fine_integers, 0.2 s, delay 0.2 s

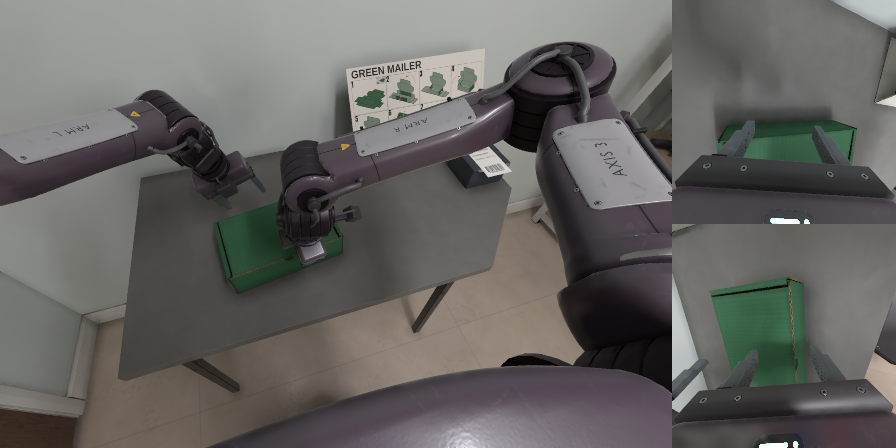R 491 -57 111, 40 4 -91, -91 -11 -41, 74. L 660 43 115, 20 -27 -94, 6 -96 29, 82. Base. Head -17 53. Camera 130 -22 649, 57 -18 -80, -30 -96 0
49118,-5672,11110,-20980,18661,-4039,7401,66025,4275,11480,28412,1306,2725,8220,0,0,0,-3009,9197

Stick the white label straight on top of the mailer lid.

48209,-17989,13055,-19581,17971,-5749,3231,58431,7962,11702,26885,606,4549,1341,-19,9,-4,-3005,9198
